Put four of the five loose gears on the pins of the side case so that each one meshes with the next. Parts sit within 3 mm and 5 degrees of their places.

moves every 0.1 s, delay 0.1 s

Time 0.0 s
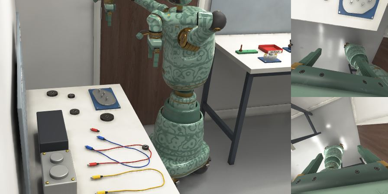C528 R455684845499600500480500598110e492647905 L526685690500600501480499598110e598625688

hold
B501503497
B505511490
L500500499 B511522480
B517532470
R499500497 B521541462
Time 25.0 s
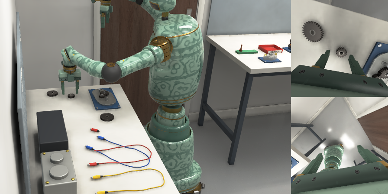C528 R451684834499600500515500599110e507647877 L421738693500600500596500529060e477684647

hold
L502504502
L503509504
L503511504
L503510502
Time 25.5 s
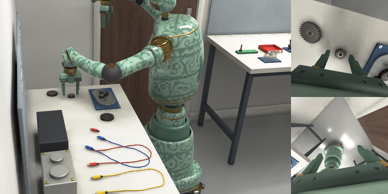C528 R452684834499600500515500599110e507647877 L421740694500600500596500529060e478685647

L502507500
L501504500
hold
L500500500
L500499500499500500460
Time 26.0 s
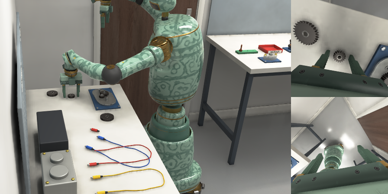C528 R451684834499600500515500599110e507647877 L422743694500600500596500529060e478687647

L501499500499500500460
L501499500500500500460
L500500499500500500490
L500499499500500500490
L501494500500500500490
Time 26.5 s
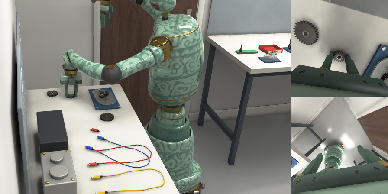C528 R452684834499600500515500599110e507647877 L422743694500600499596500529037e478686647

L501487500
L500478500
L500473501
L501476501
L501482500
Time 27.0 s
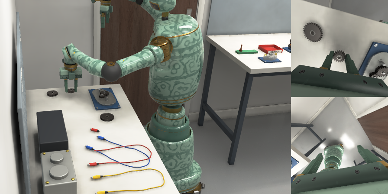C528 R451684834499600500515500599110e507647877 L422734694499600500596501529037e477683647

L501490500
hold
hold
L507496502500495500500
L515493505501490500500
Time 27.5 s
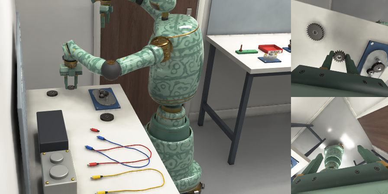C528 R451684834499600500515500599110e507647877 L422731694500600499596500529037e477681647

L528490509501486500500
L541489513500483500500
L548492515500481500500
L551497516500481499500
L549501516501481499500
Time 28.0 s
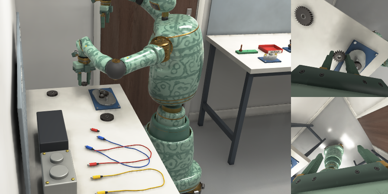C528 R452684834499600500515500599110e507647877 L441726700499600500583501556037e482677641

L543505514501482499500
L530509509500486499500
L518512506500489500500
L510510503
L505505501
